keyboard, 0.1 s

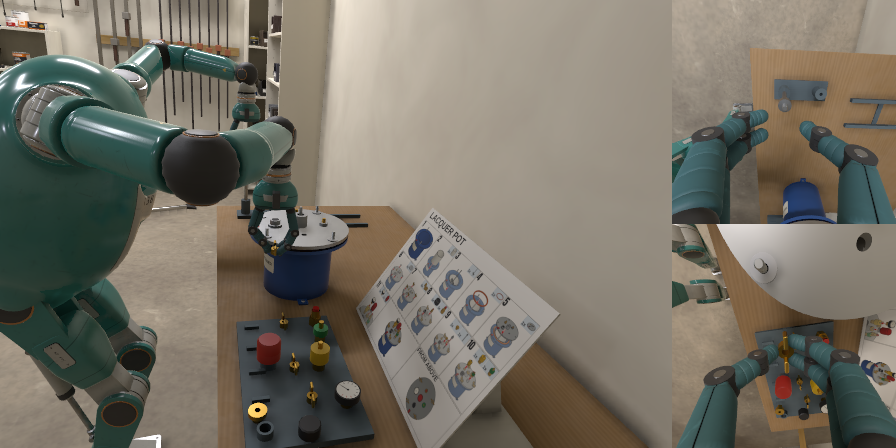R -96 384 815, 1 100 0, 99 -1 16, 8, tips 0 -14 145, 12 12 147, -12 11 147. L -276 312 1424, 1 100 0, 97 -1 24, 34, tips 0 26 145, 12 -25 147, -12 -25 146. Base. Camera 561, 3 37 93, 100 -9 0

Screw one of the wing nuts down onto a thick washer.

R> a7 r14 w16 e1 x8 L> x1
